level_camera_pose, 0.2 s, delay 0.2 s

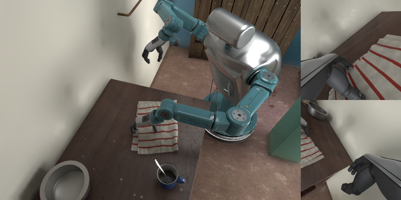R -22 730 851, -1 100 0, -99 -1 -10, 40, tips 15 19 124, 21 74 125, 4 74 125. L -74 884 512, -1 100 0, 100 1 -4, 88, tips 15 5 124, 22 -98 126, 4 -98 125. Camera 903, -4 78 62, 100 5 0
R495683463499600500401499490040t500500500i500500500m500500500 L481721378499600500600501496088t500500500i500500500m500500500

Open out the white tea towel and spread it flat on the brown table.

L481722378499600500600501496088
